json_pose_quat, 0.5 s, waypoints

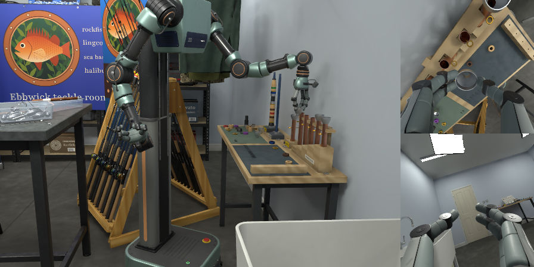R 80 -489 225, 29 -84 45, -86 -44 -27, 31, tips 0 -25 145, 12 23 147, -12 23 147. L 584 208 252, -3 -3 -100, -40 -92 4, 32, tips 0 25 145, 12 -24 147, -12 -26 146. Base. Camera 831 -1516 496, -40 89 -22, 91 41 1
{"right": {"position": [0.080, -0.489, 0.225], "rotation": [0.382, 0.373, -0.367, 0.762], "gripper": 0.031, "thumb": [0.000, -0.025, 0.145], "index": [0.012, 0.023, 0.147], "middle": [-0.012, 0.023, 0.147]}, "left": {"position": [0.584, 0.208, 0.252], "rotation": [0.016, 0.979, -0.202, -0.013], "gripper": 0.032, "thumb": [0.000, 0.025, 0.145], "index": [0.012, -0.024, 0.147], "middle": [-0.012, -0.026, 0.146]}, "base": [0.000, 0.000, 0.000]}

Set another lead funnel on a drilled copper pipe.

{"right": {"rotation": [0.382, 0.372, -0.367, 0.762], "index": [0.012, 0.024, 0.147]}, "left": {"position": [0.644, 0.191, 0.262], "rotation": [-0.002, 0.963, -0.269, -0.002], "gripper": 0.018, "thumb": [0.000, 0.014, 0.142], "index": [0.012, -0.016, 0.145], "middle": [-0.012, -0.017, 0.144]}}
